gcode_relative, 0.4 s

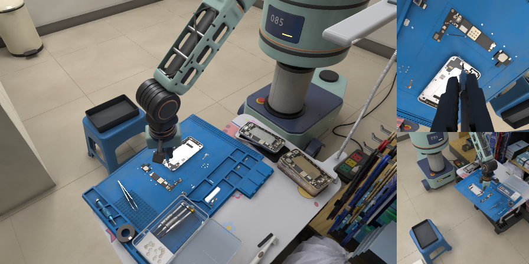R 710 83 479, -5 -8 -100, 85 -53 0, 10. Camera 945 521 1083, -44 -55 -71, -77 63 -1

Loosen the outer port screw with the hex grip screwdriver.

G91 G1 X-1.8 Y1.1 Z-0.1 A0.0 B0.0 C24.8 S0.0
